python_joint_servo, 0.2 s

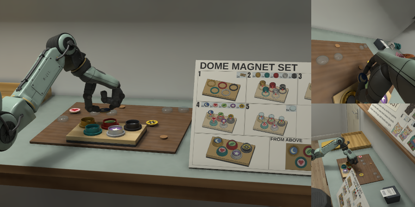R joints 11 7 115 -24 -92 35, 564 -159 69, 0 0 -100, 61 -79 0, 17, tips 22 30 129, 23 80 131, 8 53 78, -13 50 70. Torso joints 632. Base. Camera -882 -771 622, 90 28 -32, 28 -96 -3
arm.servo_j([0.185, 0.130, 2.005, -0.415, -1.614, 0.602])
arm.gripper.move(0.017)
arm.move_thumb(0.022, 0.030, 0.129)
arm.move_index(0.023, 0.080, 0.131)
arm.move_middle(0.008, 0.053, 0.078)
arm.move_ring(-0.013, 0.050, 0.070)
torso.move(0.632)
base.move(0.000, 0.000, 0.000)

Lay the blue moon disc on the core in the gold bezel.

arm.servo_j([0.124, 0.066, 2.084, -0.433, -1.648, 0.618])
arm.gripper.move(0.002)
arm.move_thumb(0.022, 0.036, 0.127)
arm.move_index(0.024, 0.074, 0.128)
arm.move_middle(0.008, 0.053, 0.076)
arm.move_ring(-0.013, 0.050, 0.068)
